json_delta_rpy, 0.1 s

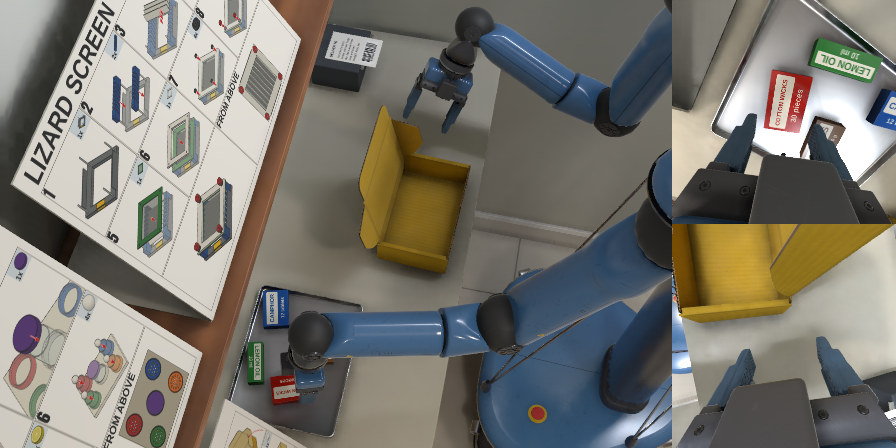R 485 -193 979, 28 43 -86, 95 0 31, 76. L 587 395 936, 10 4 -99, 38 -92 0, 65. Base. Camera 357 852 2506, 14 -44 -89, -97 -25 -3

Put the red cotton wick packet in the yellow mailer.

{"base": {"forward": 8.7, "left": 6.9, "turn_left": -0.2}}
